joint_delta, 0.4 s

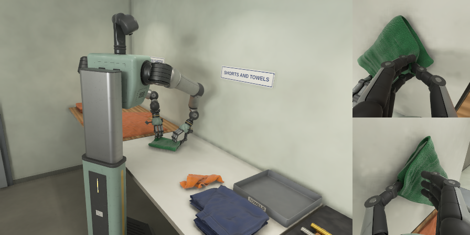R joints 71 23 -113 49 -70 37 -25, 486 -196 39, -45 35 -82, -64 51 57, 42, tips 0 -31 145, 23 29 146, 0 29 146, -23 29 147. L joints 68 11 -98 73 -65 -2 23, 471 -38 55, -17 -23 -96, 58 76 -29, 3, tips 0 9 146, 23 1 145, 0 -12 148, -23 -1 146. Torso joints 865. Base. Camera -1009 -755 722, 89 35 -30, 37 -93 5

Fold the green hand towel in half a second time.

R500499499499500501500502t500498500i500500500m500500500r500501500 L496517507522501488524497t500490496i500501500m500508497r500502499 B500500500
